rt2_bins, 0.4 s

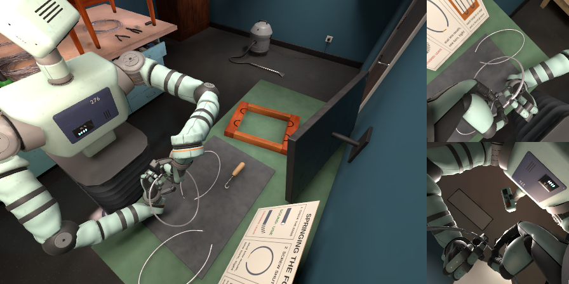R 395 -12 284, 65 10 75, -76 -2 66, 0, tips 16 32 91, 16 41 92, 6 38 53. L 391 16 275, -84 -9 -53, -53 2 85, 0, tips 16 -32 91, 16 -42 92, 6 -38 52. Base. Camera 720 -182 834, -37 54 -76, 82 58 1

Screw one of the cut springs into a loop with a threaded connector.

0 122 129 128 128 91 127 254 127 126 131 127 130 131 128 128 128 121 128 128 128 128 128 255 128 128 128 128 128 128 128 128 128 128 128 128
